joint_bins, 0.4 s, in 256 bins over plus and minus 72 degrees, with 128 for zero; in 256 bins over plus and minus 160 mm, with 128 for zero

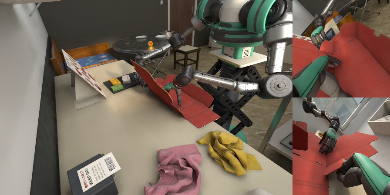R joints 42 32 -41 61 120 -67 -94, 527 -103 838, 7 56 -82, 8 82 57, 0, tips 14 39 124, 21 48 125, 4 50 124, -12 51 122, -28 53 110. L joints 21 33 -32 106 59 -68 -38, 424 78 815, 2 -2 -100, -32 95 -3, 96, tips 15 11 123, 21 -104 125, 6 -105 125, -13 -107 122, -28 -104 102. Torso joints 288. Base. Camera 717 743 1298, -18 -82 -54, -96 26 -8

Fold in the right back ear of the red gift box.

130 131 122 135 123 108 124 0 128 128 128 129 128 128 128 128 128 128 128 128 128 128 128 128 128 128 128 128 128 128 226 128 128 128 128 128 128 126 127 128 128 128 128 128 128 128 128 128 128 128
